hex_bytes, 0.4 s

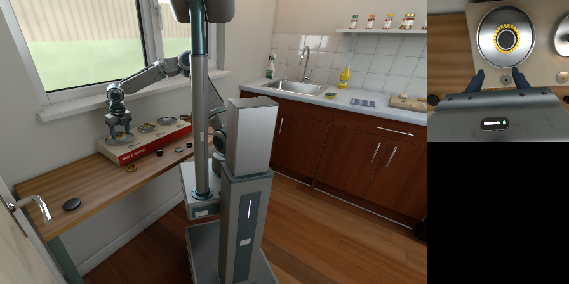R -467 471 930, -14 99 10, 61 1 79, 63. Base. Camera 605, 0 48 88, 100 0 0

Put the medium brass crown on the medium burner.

35365C8BE82481570E6E6800800800
